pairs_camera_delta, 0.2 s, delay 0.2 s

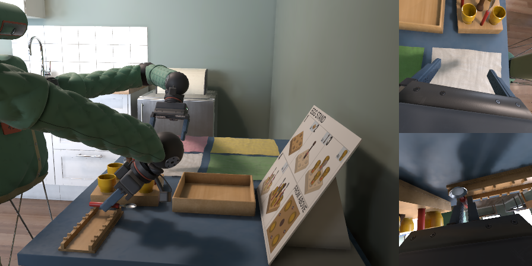R -229 178 952, -71 66 23, -11 21 -97, 11. L -115 9 1327, -16 92 -37, -97 -7 24, 109. Base. Camera 419, 2 -98 -22

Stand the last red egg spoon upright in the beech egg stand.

R: position x=+0 y=-57 z=-17 rotation rx=-0.6 ry=+1.0 rz=-4.1 grip=-4 | L: position x=+0 y=+0 z=+0 | base forward=+0 left=+0 turn_left=+0.0
